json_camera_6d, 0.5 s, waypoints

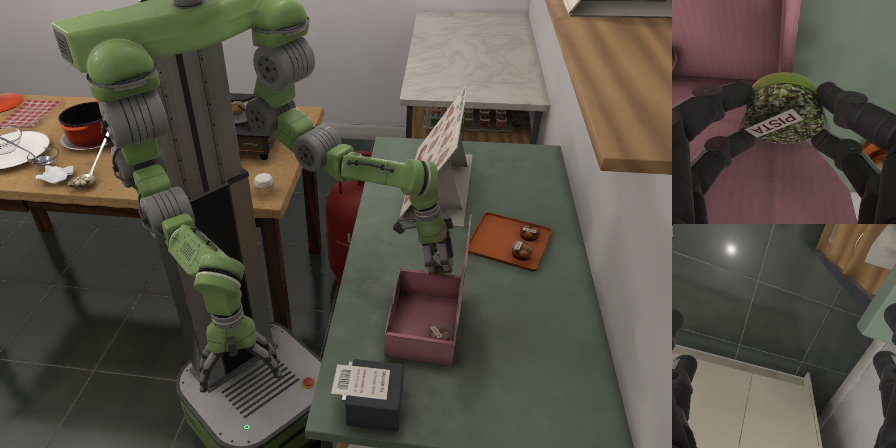R -195 302 1217, 6 82 56, 98 -16 13, 126, tips 19 -74 146, 18 74 147, -18 74 146, -18 -74 147. L 261 94 1478, 30 78 54, 18 -61 77, 40, tips 19 28 146, 18 -28 146, -18 -28 146, -18 29 146. Base. Camera 1098, -4 -79 -61
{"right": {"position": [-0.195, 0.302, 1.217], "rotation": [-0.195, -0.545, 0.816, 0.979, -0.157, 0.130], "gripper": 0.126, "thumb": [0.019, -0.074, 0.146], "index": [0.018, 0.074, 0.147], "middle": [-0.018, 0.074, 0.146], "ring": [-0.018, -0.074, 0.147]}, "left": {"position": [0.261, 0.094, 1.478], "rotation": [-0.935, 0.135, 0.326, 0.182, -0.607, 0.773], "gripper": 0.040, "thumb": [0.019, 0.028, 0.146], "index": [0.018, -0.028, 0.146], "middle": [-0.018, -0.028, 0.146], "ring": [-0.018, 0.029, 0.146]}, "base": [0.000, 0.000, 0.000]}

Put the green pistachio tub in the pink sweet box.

{"right": {"position": [-0.195, 0.303, 1.217], "rotation": [-0.195, -0.545, 0.815, 0.979, -0.158, 0.129], "gripper": 0.126, "thumb": [0.019, -0.074, 0.147], "index": [0.018, 0.074, 0.146], "middle": [-0.018, 0.074, 0.146], "ring": [-0.018, -0.074, 0.146]}, "left": {"position": [0.258, 0.182, 1.456], "rotation": [-0.884, 0.205, 0.421, 0.228, -0.597, 0.769], "gripper": 0.025, "thumb": [0.019, 0.018, 0.143], "index": [0.018, -0.014, 0.142], "middle": [-0.018, -0.013, 0.142], "ring": [-0.018, 0.013, 0.142]}, "base": [0.000, 0.000, 0.000]}
